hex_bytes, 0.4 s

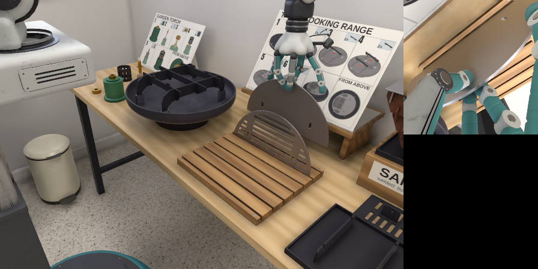R 261 348 841, 0 99 -13, -76 -8 -64, 0, tips 0 -9 147, 89 -29 145, 5 5 149, -6 5 146, -92 -30 144. Base. Camera 568, 1 53 85, 100 -1 0

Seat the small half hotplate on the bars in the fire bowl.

68896941882F81E6A5DF38008008008008008008008008008008008007FA7FD7EF800800800
